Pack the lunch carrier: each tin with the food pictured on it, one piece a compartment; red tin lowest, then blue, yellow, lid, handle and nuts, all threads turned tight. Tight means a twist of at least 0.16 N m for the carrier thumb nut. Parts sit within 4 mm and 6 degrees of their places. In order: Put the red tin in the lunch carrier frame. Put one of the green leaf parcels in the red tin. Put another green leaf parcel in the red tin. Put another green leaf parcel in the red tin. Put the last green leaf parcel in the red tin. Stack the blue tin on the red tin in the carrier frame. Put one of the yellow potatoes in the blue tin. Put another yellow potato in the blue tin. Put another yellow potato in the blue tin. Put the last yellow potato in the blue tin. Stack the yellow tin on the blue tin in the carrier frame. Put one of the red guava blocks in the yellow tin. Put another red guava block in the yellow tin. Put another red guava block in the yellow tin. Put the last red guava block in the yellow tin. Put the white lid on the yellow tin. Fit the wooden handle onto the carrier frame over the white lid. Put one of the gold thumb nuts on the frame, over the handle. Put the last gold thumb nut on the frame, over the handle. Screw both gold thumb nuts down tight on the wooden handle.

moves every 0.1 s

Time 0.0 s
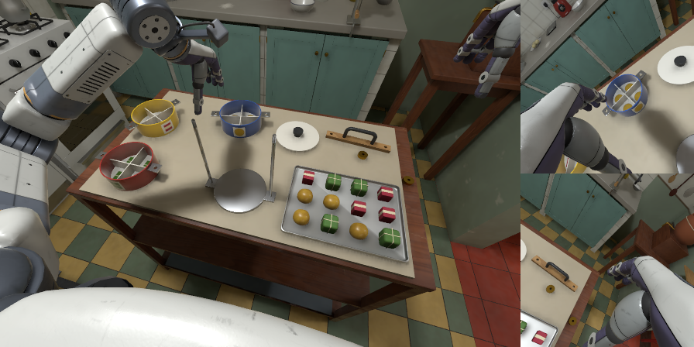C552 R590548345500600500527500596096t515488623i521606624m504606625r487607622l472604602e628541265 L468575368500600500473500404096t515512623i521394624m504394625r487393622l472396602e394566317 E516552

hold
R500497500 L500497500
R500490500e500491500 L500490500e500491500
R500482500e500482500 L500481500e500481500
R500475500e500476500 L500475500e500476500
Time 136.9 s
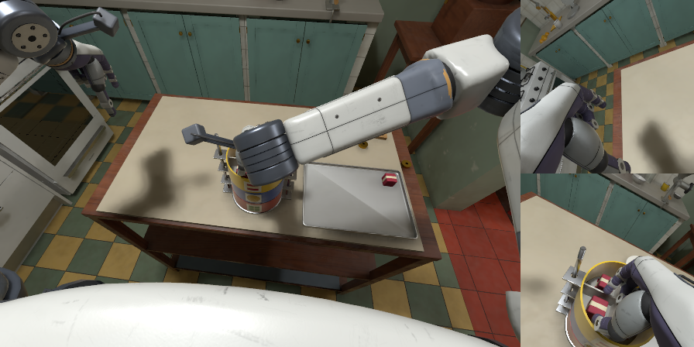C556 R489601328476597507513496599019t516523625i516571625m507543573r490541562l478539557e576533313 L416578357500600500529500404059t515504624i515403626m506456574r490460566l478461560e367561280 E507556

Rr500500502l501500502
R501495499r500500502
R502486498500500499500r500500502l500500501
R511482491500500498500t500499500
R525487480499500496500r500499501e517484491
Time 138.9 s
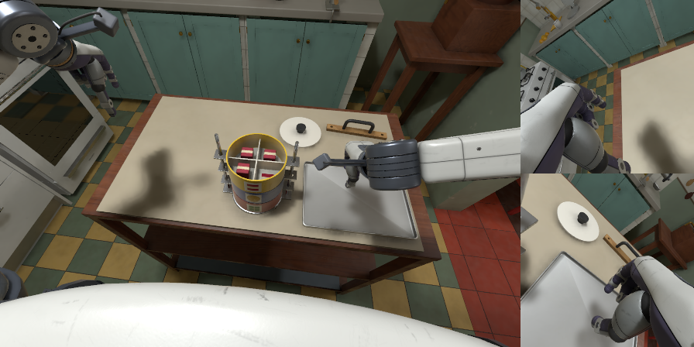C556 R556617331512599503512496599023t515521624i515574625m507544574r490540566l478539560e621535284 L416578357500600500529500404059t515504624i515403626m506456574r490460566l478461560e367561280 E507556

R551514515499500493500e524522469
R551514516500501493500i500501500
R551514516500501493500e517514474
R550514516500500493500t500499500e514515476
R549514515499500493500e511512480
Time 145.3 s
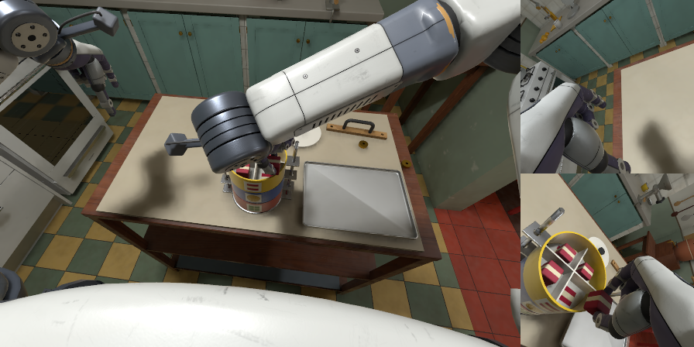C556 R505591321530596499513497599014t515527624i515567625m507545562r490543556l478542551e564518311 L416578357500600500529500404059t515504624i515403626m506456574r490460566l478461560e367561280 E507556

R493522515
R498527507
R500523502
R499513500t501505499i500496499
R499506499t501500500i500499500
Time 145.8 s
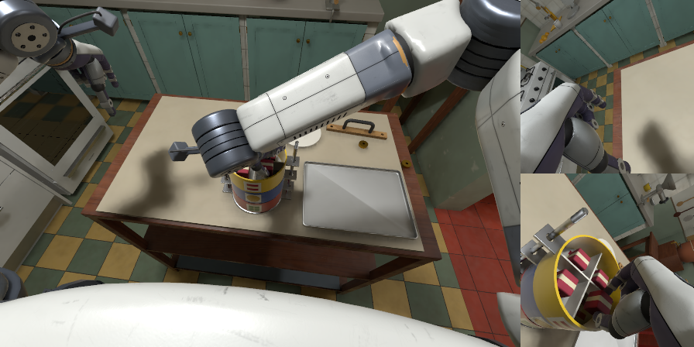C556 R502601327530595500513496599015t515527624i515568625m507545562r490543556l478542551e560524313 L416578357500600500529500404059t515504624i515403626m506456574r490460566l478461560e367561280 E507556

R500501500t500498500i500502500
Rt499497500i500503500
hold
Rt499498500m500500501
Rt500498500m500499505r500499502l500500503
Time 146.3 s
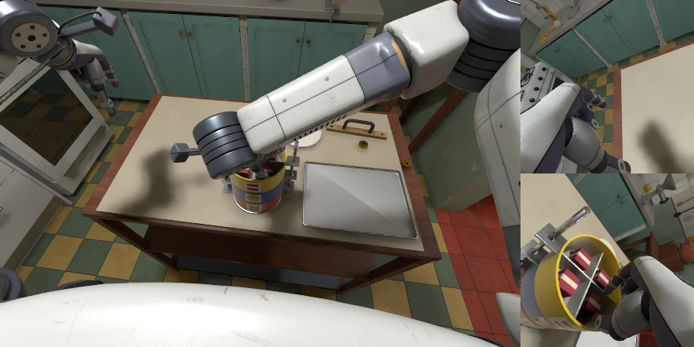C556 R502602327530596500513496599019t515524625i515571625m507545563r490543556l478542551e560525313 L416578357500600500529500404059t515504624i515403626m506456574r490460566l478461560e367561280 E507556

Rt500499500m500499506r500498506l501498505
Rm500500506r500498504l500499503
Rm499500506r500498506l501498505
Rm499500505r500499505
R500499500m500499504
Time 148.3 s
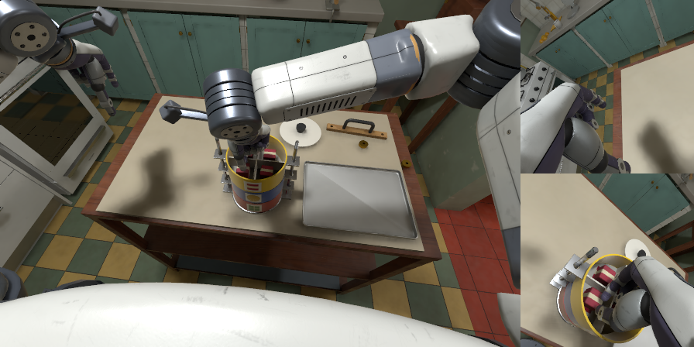C556 R489600328499598480512519597000t515537624i516558625m506543574r490540566l478539560e568532314 L416578357500600500529500404059t515504624i515403626m506456574r490460566l478461560e367561280 E507556

R498507501t500504500i500496500
R499508500t500504500i500496500
R500507499t499504500i500495500
Rt500502499i500498499
R501502498t500508498i501493498m500500498r500500498l501500499
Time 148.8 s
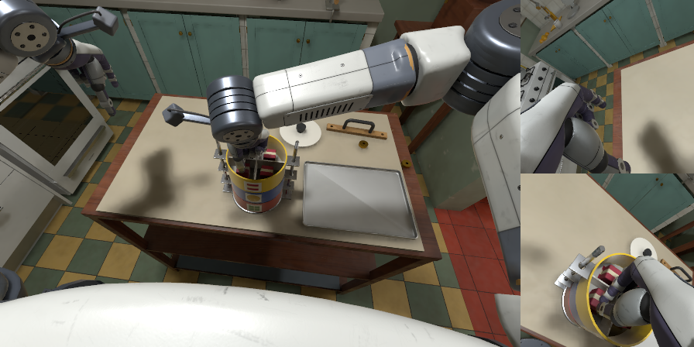C556 R488603328497598480512520597000t515541625i516553626m506543574r490540566l478539560e568534315 L416578357500600500529500404059t515504624i515403626m506456574r490460566l478461560e367561280 E507556

R501502498t500507498i501495498m500500497r500500497l501500497
R501500498t500505499i500498499m500500497
R501499498t500503499i500501500m500500499r500500499l500500499
R501497499m500500501r500500501l500500501
R500492500t500503499m500500502r500500502l500500502
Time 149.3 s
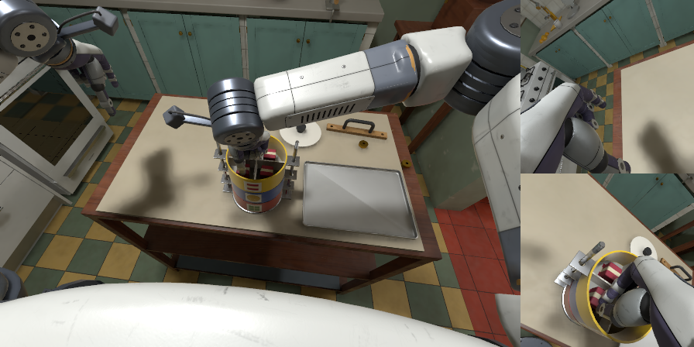C556 R488603327498598480512520597000t515539625i517550625m506544572r490540564l479539557e569534315 L416578357500600500529500404059t515504624i515403626m506456574r490460566l478461560e367561280 E507556

R500487500e501490498
R500485500e501489498
R500485500m500500501r500500501e501490498
R500490500
hold
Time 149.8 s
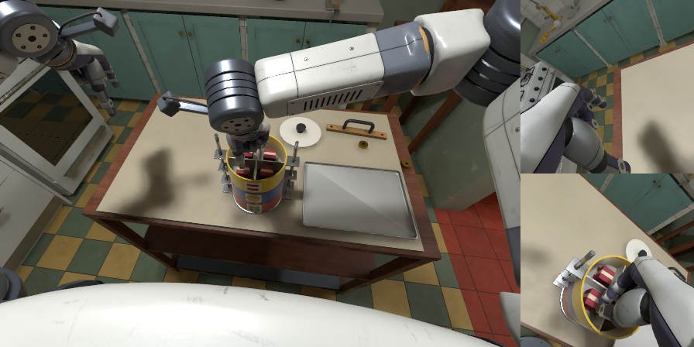C556 R488597327497598480512520597000t515539625i517550625m506543574r490540566l478539559e569530314 L416578357500600500529500404059t515504624i515403626m506456574r490460566l478461560e367561280 E507556

Ri500502500l500500501
Rt500503499
hold
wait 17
R505496506501499500500
R510492514503499500500
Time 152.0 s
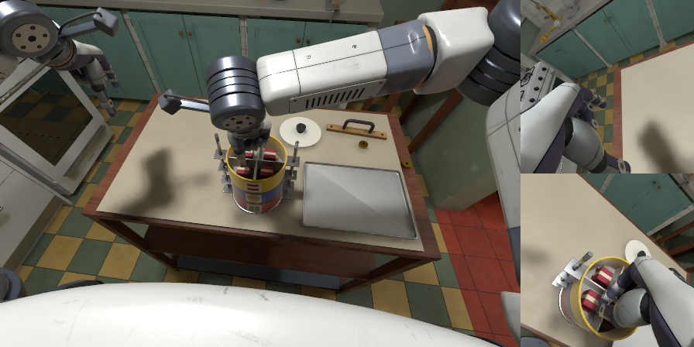C556 R490596328498598481511520597000t515539625i517550625m506543574r490540566l478539560e570530314 L416578357500600500529500404059t515504624i515403626m506456574r490460566l478461560e367561280 E507556

R518487525505498500500
R523483531506497499500
R527480536507497499500
R528480537508497499500e527489489
R527481536508497500500
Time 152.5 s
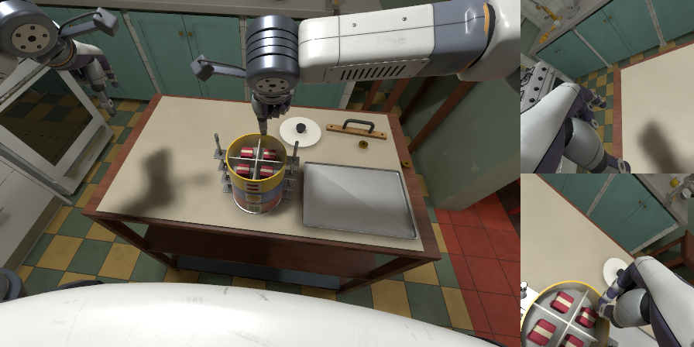C556 R500588344499600490507510599000t515539625i517551625m506543574r490540566l478539560e581526310 L416578357500600500529500404059t515504624i515403626m506456574r490460566l478461560e367561280 E507556

R525482534508497500500i500501500
R520486527506497500500
R515490519504498499500
R507494509
R502498503501500500500
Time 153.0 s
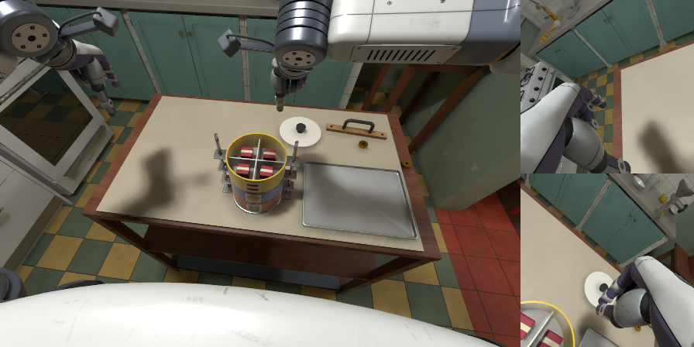C556 R509582356500600499503501600000t515539625i517550625m506543574r490540566l478539560e588525307 L416578357500600500529500404059t515504624i515403626m506456574r490460566l478461560e367561280 E507556

hold
Ri500502500
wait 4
Rt500502499i500503500
Rt500493501i499512502m500501507
Rt500477503i499532504m499510530
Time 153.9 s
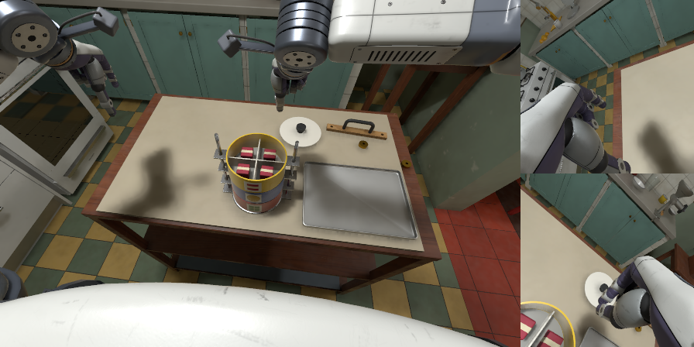C556 R509582356500600500503500600000t515538625i517552626m506543575r490540566l478539560e589525307 L416578357500600500529500404059t515504624i515403626m506456574r490460566l478461560e367561280 E507556

Rt500460501i503547501m499537547
Rt501463499i504543498m500559541
Rt501471495i506528495m501553521
Rt500483496
Ri503506498m501510499
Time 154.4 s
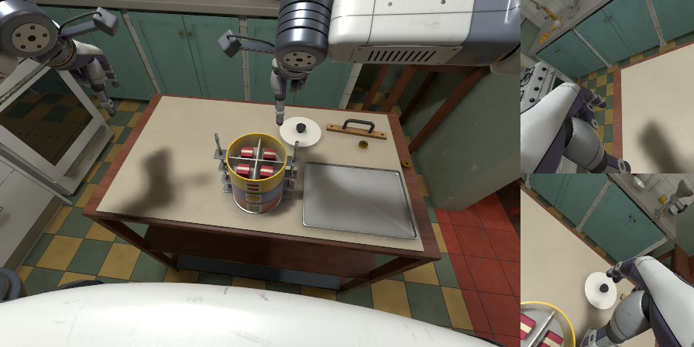C556 R509582356500600500503500600096t515491624i522603625m506604626r490540566l478539560e589525307 L416578357500600500529500404059t515504624i515403626m506456574r490460566l478461560e367561280 E507556

hold
hold
R504508507t500505501i500494501m500495500
R508516514500499500500i500491501
R513524520t500508501m500494500
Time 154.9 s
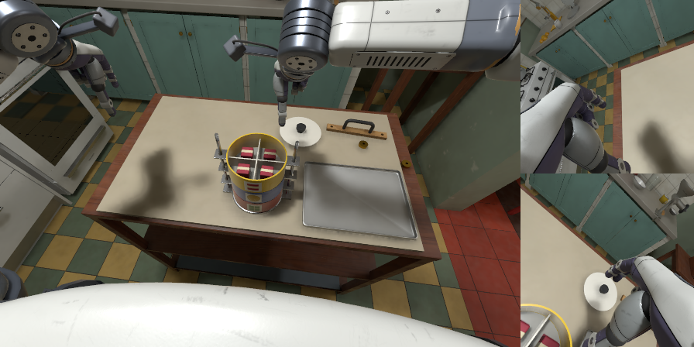C556 R511585359500600500503500600095t515491624i523600625m506602625r490540566l478539560e589527307 L416578357500600500529500404059t515504624i515403626m506456574r490460566l478461560e367561280 E507556

R515527523500499500500t500507500i500494500m500495500e506515501
R516529524501498500500t500506500m500495500e506516501
R515529524t500506500i500495500m500494500e505516501
R515529524500499500500m500495500
R515529525500499500500t500506500i500494500m500495500
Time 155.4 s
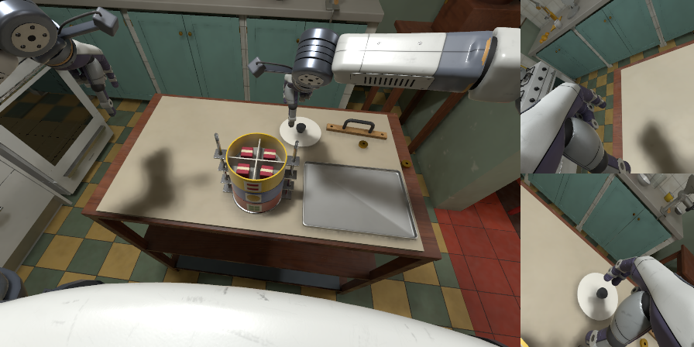C556 R519600372500600499500501600076t515501624i523592625m506593625r490540566l478539560e591535308 L416578357500600500529500404059t515504624i515403626m506456574r490460566l478461560e367561280 E507556

R515528525500498500500m500495500
R516529524t500504500m500498500
R516529524501498500500t500508500i500495500m500496500r500500498l501500498
R515529524t500506500i500494500m500495500r500501500l501500500e498517502
R515529524t500505500r500500501e495516503
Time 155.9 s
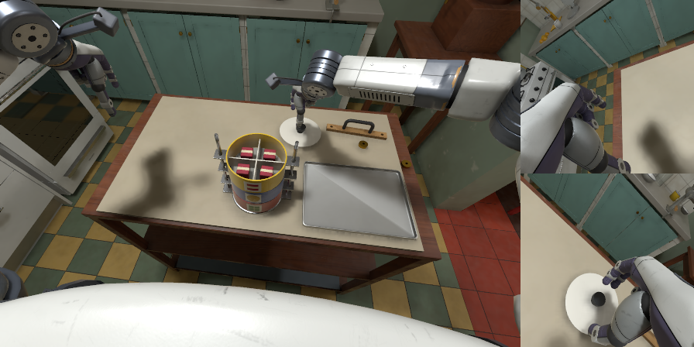C556 R527616384500600500497500600060t515510624i523584625m506587625r490540565l479539559e591546309 L416578357500600500529500404059t515504624i515403626m506456574r490460566l478461560e367561280 E507556

R515529525500499500500t500505500i500495500m500495500r500500501e493516503
R515529524500498500500m500495500
R514527523t500504500i500496500m500495500
R511526517m500495500
R507523511501499500500t500503500i500498500m500499500l500500499
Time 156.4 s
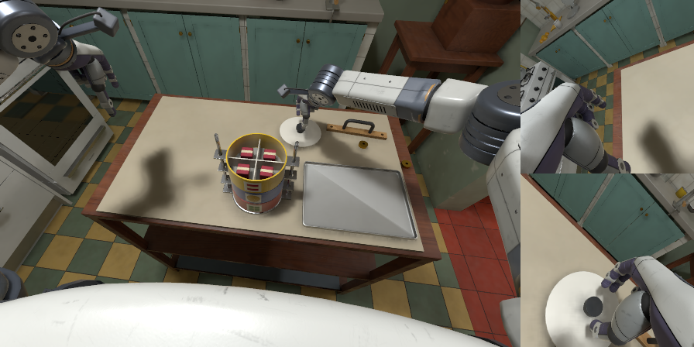C556 R534629395500600499495501600049t515515624i523578625m506580625r490540566l479539560e587555310 L416578357500600500529500404059t515504624i515403626m506456574r490460566l478461560e367561280 E507556

R503514505t500500501m500498500l500499500
Rt500503500i500498500m500498500r500500499l500500499
Rt500499500i500501500m500499500r500501500l500500501
Ri500501500r500500501
R500500500r500500501
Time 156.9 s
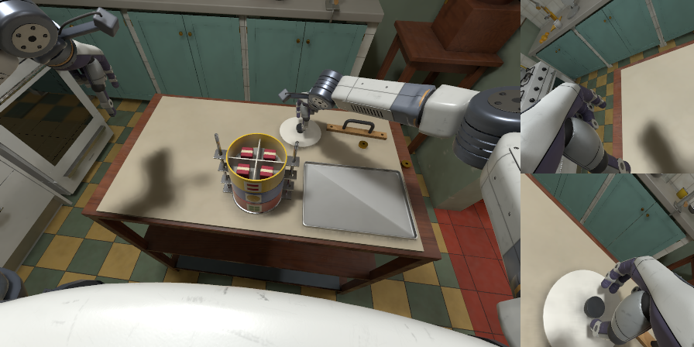C556 R534632396500600500494500600048t515516624i523578625m506579625r490540566l479539560e586557311 L416578357500600500529500404059t515504624i515403626m506456574r490460566l478461560e367561280 E507556

R500504501
R500511501l500500499
R500517500
R500519500e495509501
R500514500e496505501
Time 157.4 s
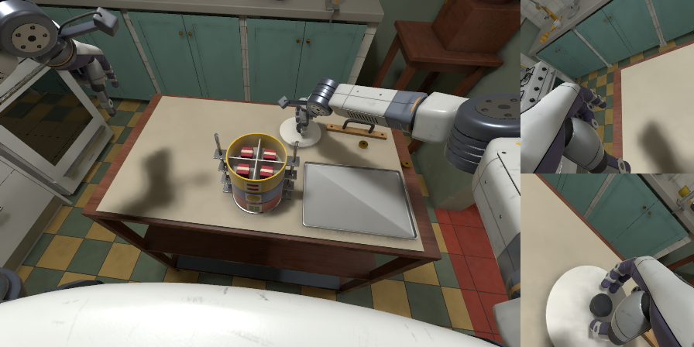C556 R534638396500600500494500600048t515515624i523578625m506579625r490540567l478539559e585560311 L416578357500600500529500404059t515504624i515403626m506456574r490460566l478461560e367561280 E507556

R500508500
R500501500
hold
Rt500505500i500495500m500495500
hold
Rt500505500m500495500
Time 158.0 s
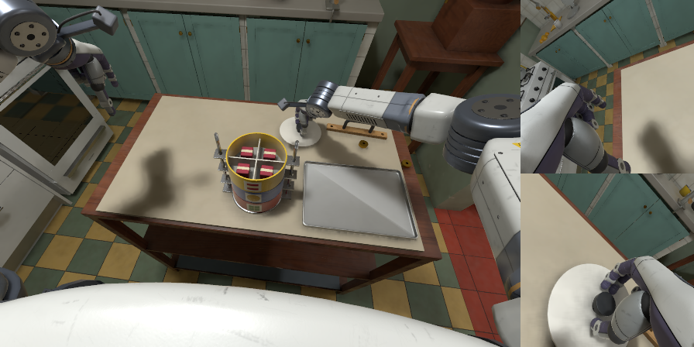C556 R534639396500600500494500600042t515518624i523575625m506575625r490540567l478539559e584560311 L416577357500600500529500404059t515504624i515403626m506456574r490460566l478461560e367561280 E507556

Rt500504500i500496500m500495500
Rt500504500i500496500m500495500
Rt500504500i500496500m500495500
Rt500504500i500496500m500495500
Rt500499500i500496500m500495500
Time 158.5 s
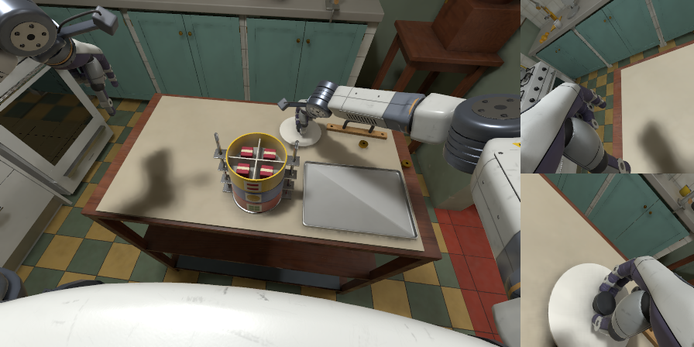C556 R534639396500600500494500600031t515523625i523569625m506568625r490540567l478539559e584560311 L416577357500600500529500404059t515504624i515403626m506456574r490460566l478461560e367561280 E507556

Ri500496500m501500500
Rt500503499i500501500m500499499
Rt501510498i500500499m500498499r500500498l501500499
Rt501515497i500498499m499495498r500500497l501500497
R500499500t501512498i500495499r500500497
R500497500m500494498r500500497l501500497
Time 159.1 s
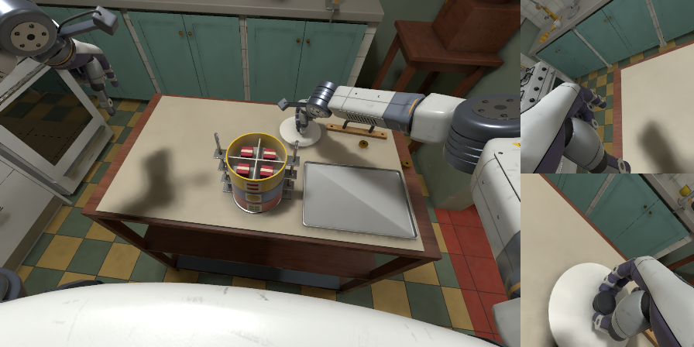C556 R534639396500600500494500600028t516525624i524568625m506568625r490540564l479539558e584560311 L416577357500600500529500404059t515504624i515403626m506456574r490460566l478461560e367561280 E507556

R500492500t500510498i499494499m500493498r500500497l501500498
R500487500r500500497l500500498
R500484500i499495499m500494498r500500497l500500498
R500484500t500512497m500494498r500500497l500500498
R500487500l500501498
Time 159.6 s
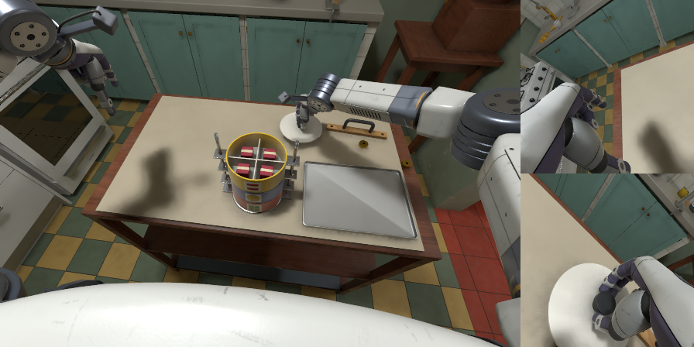C556 R534633396500600500494500600028t515525624i524568625m506567625r490540560l479539554e586557311 L416577357500600500529500404059t515504624i515403626m506456574r490460566l478461560e367561280 E507556

Rr500501498l500501498
Rr500501498
hold
Rr499501499l500501499
R500497500
R498488498
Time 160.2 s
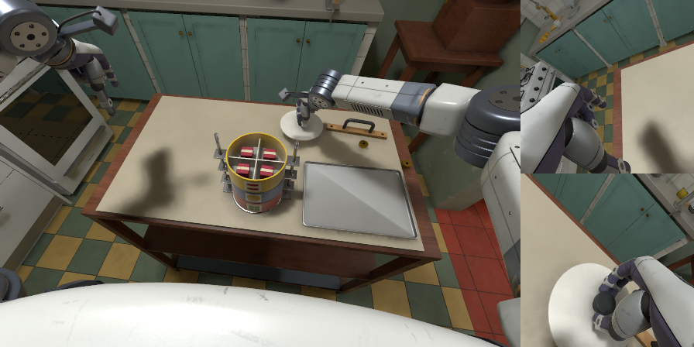C556 R534631396500600500494500600028t515525624i524568625m506567625r490541557l478541551e586557311 L416577357500600500529500404059t515504624i515403626m506456574r490460566l478461560e367561280 E507556

R495477496m500493498r500501499
R484467487e502478501
R472463478e501474501 Le500498500
R465460473500500501500e497473502
R464462472
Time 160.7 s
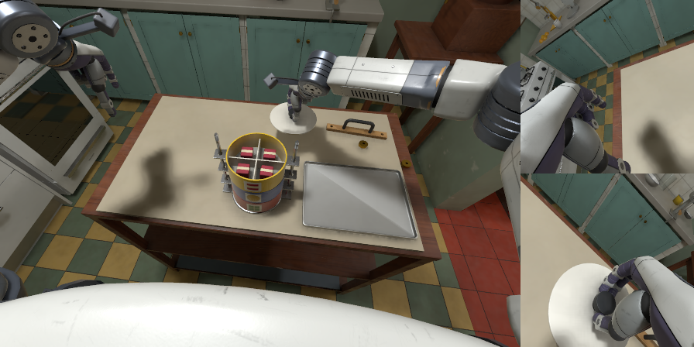C556 R524616388500600500495500600028t515525624i524568625m507567625r490542556l478541551e587547311 L416578357500600500529500404059t515504624i515403626m506456574r490460566l478461560e367561280 E507556

R464458473
R465461472499500500500
R464460471
R466462469e486474501
R469467462e490475499
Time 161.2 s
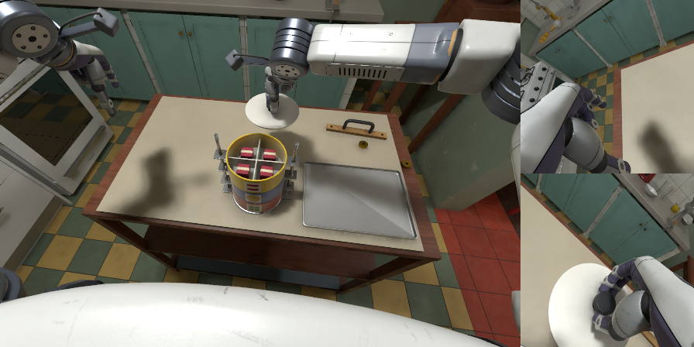C556 R505594372499600500495500600028t515525624i524568625m507567625r490542556l478541551e582535311 L416578357500600500529500404059t515504624i515403626m506456574r490460566l478461560e367560279 E507556

R474475454e494480498 L500500500
R482486447e499485497
R488494442e502486496
R492499442e502490497
R493501444499500501500e499493498
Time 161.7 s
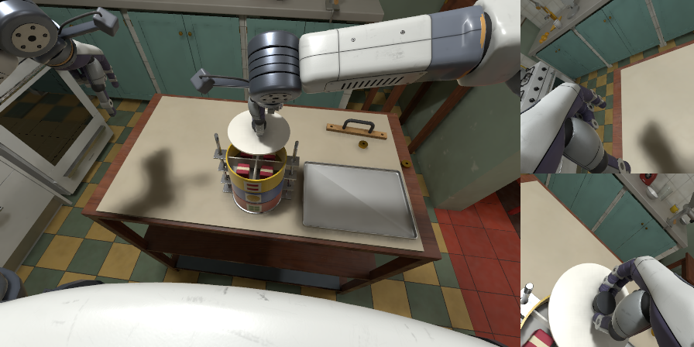C556 R497589344499600501495499600028t515525624i524568625m507567625r490542556l478541551e581527310 L416578357500600500529500404059t515504624i515403626m506456574r490460566l478461560e367561280 E507556

R494505459
R496510474
R498510489
R500505497
hold
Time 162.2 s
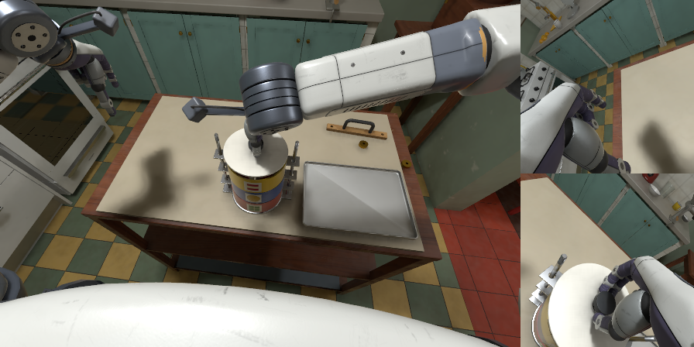C556 R496592334498600500495500600028t515525624i524568625m507567625r490542556l478541551e580527310 L416578357500600500529500404059t515504624i515403626m506456574r490460566l478461560e367561279 E507556

hold
hold
R500504500500500499500
R500509500501500498500
R500511500
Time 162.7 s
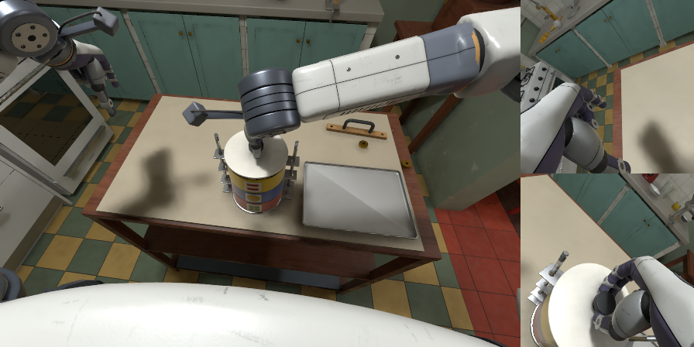C556 R496594334500600500495500600028t515525624i524568625m507567625r490542556l478541551e579528311 L416578357500600500529500404059t515504624i515403626m506456574r490460566l478461560e367561280 E507556

R500509500t501509498i499496499m500494498r500501500
R500506500t500503500i500499500m500498500
Rt500499500i500501500m500501500r500499500
Rt500497500i500503500m500503500r500499500
Rt500495500i500505500m500505500
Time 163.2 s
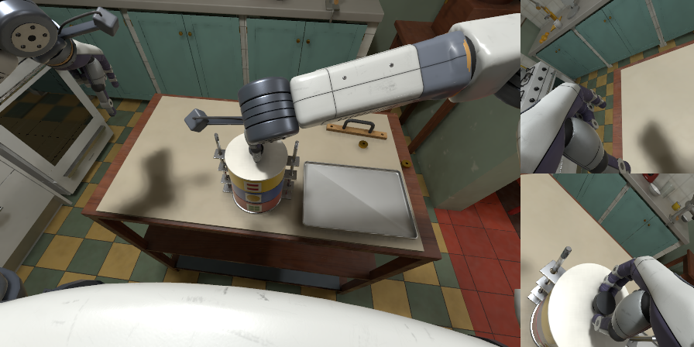C556 R496596335500600501495499600032t515522624i524570625m507569626r490542556l478541551e579529311 L416578357500600500529500404059t515504624i515403626m506456574r490460566l478461560e367561280 E507556

Rt500494500i500507500m500508500r500500503l500500503
Rt500496500i500504500m500506500r500499504l500499503
Ri500502500m500503500r500499507l501498506
Rl500499503
Rr500500504l500500503
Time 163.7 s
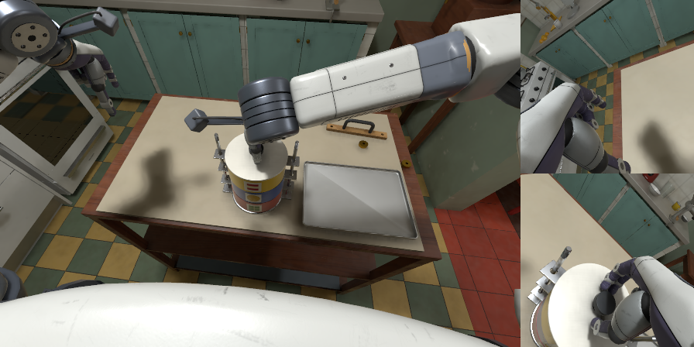C556 R496597335500600501495499600043t515518624i524575625m507576626r490540563l479540556e579529311 L416578357500600500529500404059t515504624i515403626m506456574r490460566l478461560e367561280 E507556

Rl500500502
Rr500500502
hold
Rt500501500l500500501
R500494500
R500484500
R509480506500501500500m500499500
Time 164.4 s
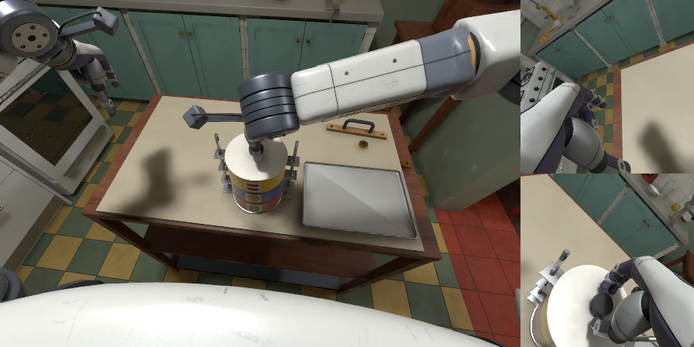C556 R496594335500600501495499600042t515518624i524575625m507576626r490540566l478540559e579528311 L416578357500600500529500404059t515504624i515403626m506456574r490460566l478461560e367561280 E507556

R524484516500502500500e525490489
R538490526500503500500t500503500i500499500m500498499
R545495530500504500500t500508499i500497500m500496499r500500499l501500499
R547499532499504500500t500502500i500499500m500498500r500500501l501499501
R546501532500504500500t500499500
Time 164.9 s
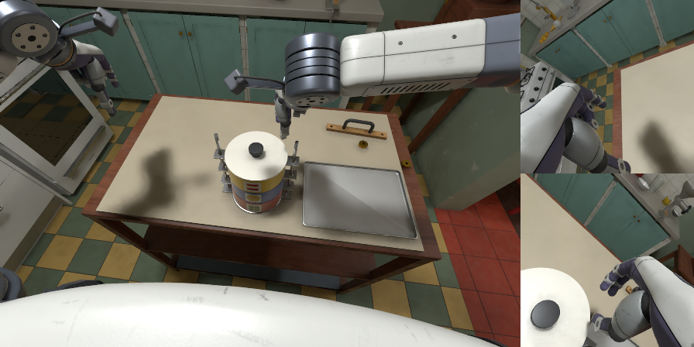C556 R511589345500600501499499600035t515523624i524573625m507573625r490540565l479540559e594527304 L416578357500600500529500404059t515504624i515403626m506456574r490460566l478461560e367561280 E507556

R546503532500504500500t500498500i500499500r500500501e529506484
R545505532500504500500t500499500i500499500e525506485
R545509531500504500500t500503500m500498500r500500499e521508487
R544516530500504500500t500507499i500498500m500496499r500500498l500501498e519513489
R543520530501504500500t500502500i500499500m500499500r500500499l500501500e516515491
